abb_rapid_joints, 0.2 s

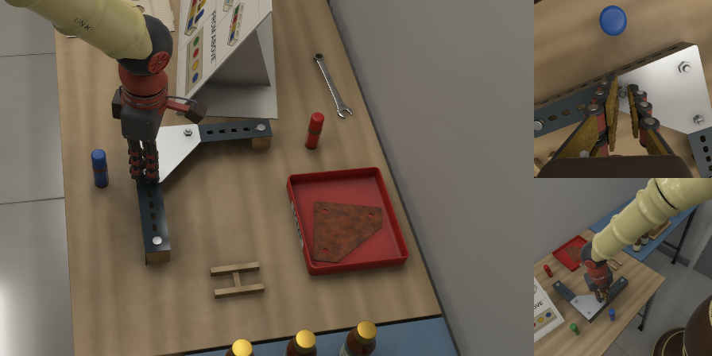R joints -51 18 35 88 0 38 -132, 390 444 65, 0 1 -100, -5 100 1, 12. Torso joints 199. Camera 634 -288 1079, -4 60 -80, 97 20 11
MoveAbsJ [-50.8,18.3,35.0,88.3,0.5,37.9,-132.4], vmax, fine, tool0;
g_MoveTo 11.7;
Set_torso [199.1];

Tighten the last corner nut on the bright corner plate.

MoveAbsJ [-50.8,18.4,34.9,88.2,0.4,37.9,-127.2], vmax, fine, tool0;
g_MoveTo 0.0;
